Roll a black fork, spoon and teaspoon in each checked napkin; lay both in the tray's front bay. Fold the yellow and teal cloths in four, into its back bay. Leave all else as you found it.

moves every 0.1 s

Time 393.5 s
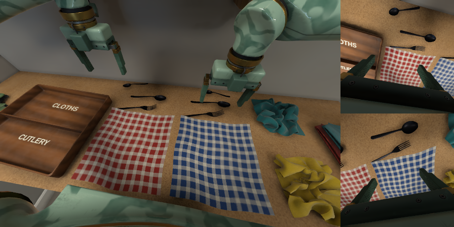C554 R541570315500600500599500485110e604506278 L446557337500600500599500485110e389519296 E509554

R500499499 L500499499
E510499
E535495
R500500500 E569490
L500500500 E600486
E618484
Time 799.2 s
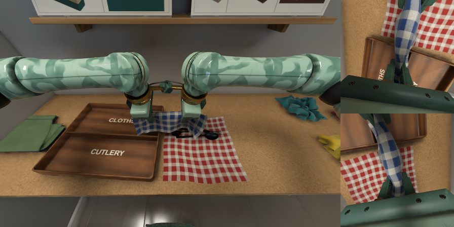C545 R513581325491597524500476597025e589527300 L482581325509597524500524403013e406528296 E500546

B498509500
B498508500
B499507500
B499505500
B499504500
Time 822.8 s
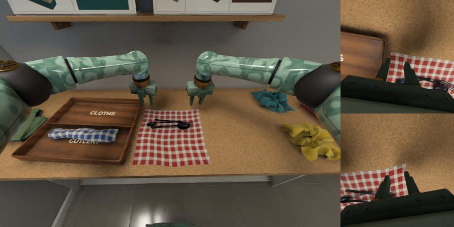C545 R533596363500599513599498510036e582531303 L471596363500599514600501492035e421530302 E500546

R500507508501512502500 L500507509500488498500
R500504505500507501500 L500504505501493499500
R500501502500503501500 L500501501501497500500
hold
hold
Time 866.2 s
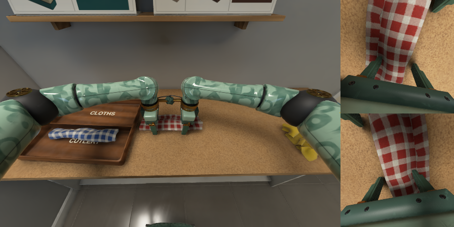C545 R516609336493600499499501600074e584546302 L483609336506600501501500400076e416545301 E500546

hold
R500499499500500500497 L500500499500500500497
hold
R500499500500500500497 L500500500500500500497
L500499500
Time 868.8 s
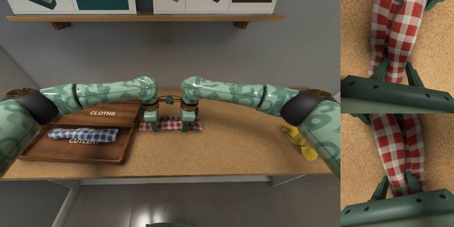C545 R516609336493600499499501600043e584546302 L483609336506600500501500400043e417545301 E500546

hold
R500500500500500500497 L500500499500500500497
R500500499 L500500499
hold
hold
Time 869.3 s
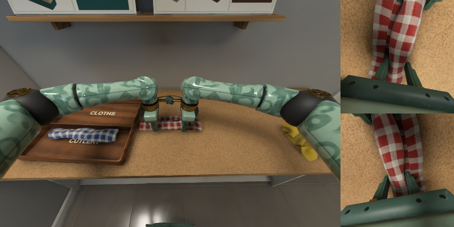C545 R516609336493600499499501600040e583546302 L483609336506600500501500400040e417545301 E500546

R500499500501500500497 L500499499500500500497
hold
R500500499500500500497 L500500500500500500497
L500500500
R500500500500500500497
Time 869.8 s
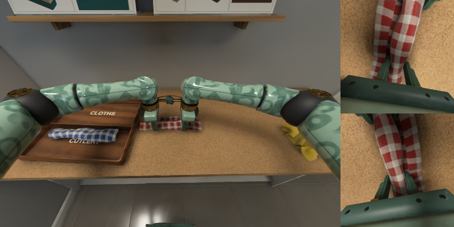C545 R516609336493600500499500600035e584546302 L483609336506600500501500400034e417545301 E500546

L500499499501500500497
R500501500500500500497
R500501499500500500497 L500500500500500500497
R500501499500500500497
R500501500500500500497 L500500500500500500497
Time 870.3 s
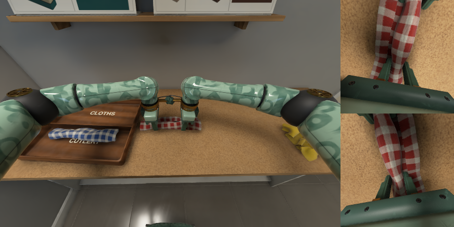C545 R516609336493600500499500600030e584546302 L483609336506600500501500400027e417545301 E500546

hold
R500501500500500500497
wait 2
R500500500
hold
R500500500
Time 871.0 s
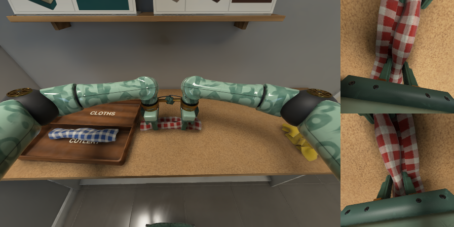C545 R516609336493600500499500600028e583546302 L483609336506600500501500400027e417545301 E500546

hold
hold
R500500500500500500497 L500500500500500500497
hold
R500500500500500500497 L500500499500500500497
hold
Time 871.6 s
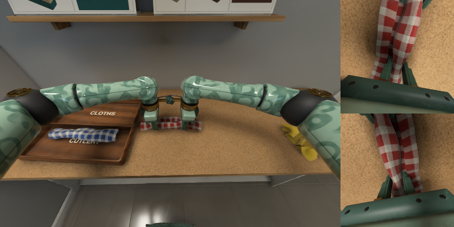C545 R516609336493600499498500600027e583546302 L483609336507600500501500400025e417545301 E500546

L500500499500500500497
hold
L500500500
hold
R500501500500501500497
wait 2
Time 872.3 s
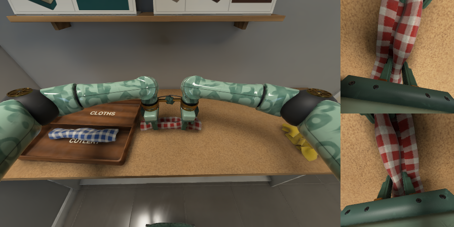C545 R516609336493600499499500600026e583546302 L483609336506600500500500400025e417545301 E500546

hold
hold
hold
hold
hold
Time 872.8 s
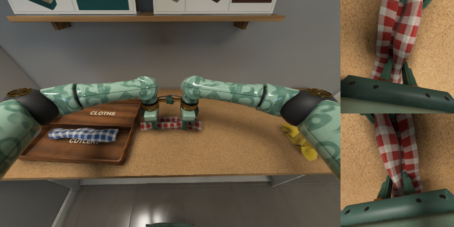C545 R516609336493600499499500600026e583546302 L483609336506600500500500400025e417545301 E500546

hold
hold
hold
R500499500 L500498499
R500497500 L500496499
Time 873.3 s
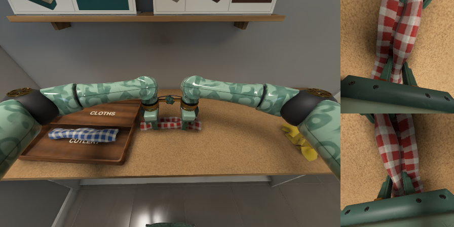C545 R516608336493600499498500600026e583545302 L483609336506600500500500400025e417545301 E500546

R500496500 L500494499
R500495500501501501497 L500493499500499499497
R500494500 L500493499
R500494499500501500497 L500492500500500500497
R500493499 L500492500
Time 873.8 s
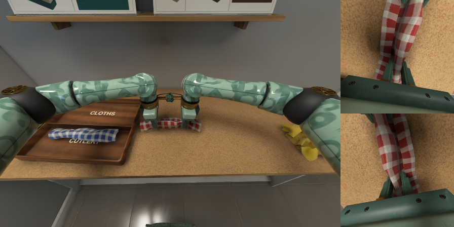C545 R516606336493600500499500600021e584544302 L483606336507600500501500400019e416543301 E500546

R500493499500500500497 L500492499500500500497
R500492499 L500492499
R500492499500500500497 L500493500500500500497
R500493500 L500494500
R500494500500500500497 L500495499500500500497
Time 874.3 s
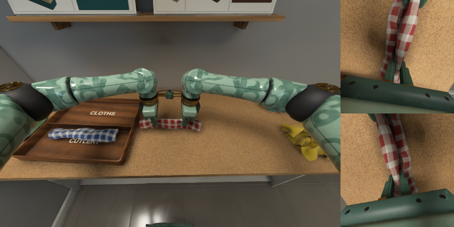C545 R516602336493600500499500600015e584542302 L483602336507600500501500400013e416541301 E500546

L500496499
R500498499500500500497 L500498499500500500497
hold
hold
hold
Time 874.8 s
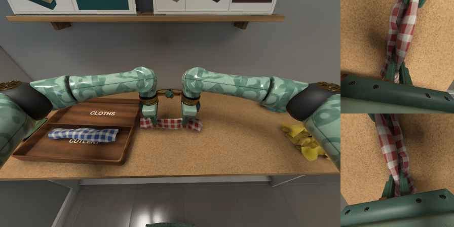C545 R516601336493600500499500600013e584541302 L483601336507600500501500400011e416540301 E500546

hold
hold
hold
hold
R500497499 L500497499
R500495499 L500495499
